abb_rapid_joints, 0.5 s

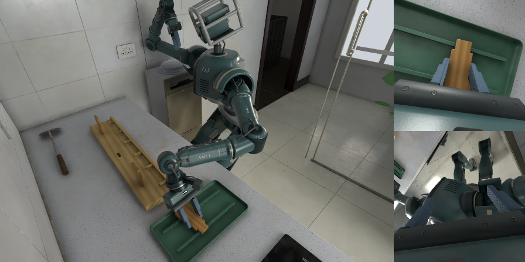R joints 107 48 -31 121 151 -111 115, 178 -177 737, -7 40 -91, -17 -91 -38, 110. L joints 64 73 -63 79 56 -103 -67, 417 610 407, -17 45 -88, 93 37 1, 41. Torso joints 251. Base. Camera 548 1011 1057, -29 -76 -58, -92 38 -3
T_ROB_R: MoveAbsJ [107.0,48.2,-30.9,120.9,151.2,-110.7,115.4], vmax, fine, tool0;
T_ROB_R: g_MoveTo 110.0;
T_ROB_L: MoveAbsJ [64.3,72.6,-62.7,78.9,55.6,-103.1,-66.8], vmax, fine, tool0;
T_ROB_L: g_MoveTo 40.7;
Set_torso [250.5];
Set_base [0.0,0.0,0.0];

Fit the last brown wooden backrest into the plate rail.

T_ROB_L: MoveAbsJ [69.1,72.7,-60.5,79.4,54.8,-109.3,-70.0], vmax, fine, tool0;
T_ROB_L: g_MoveTo 30.8;
Set_base [-0.1,0.2,0.0];
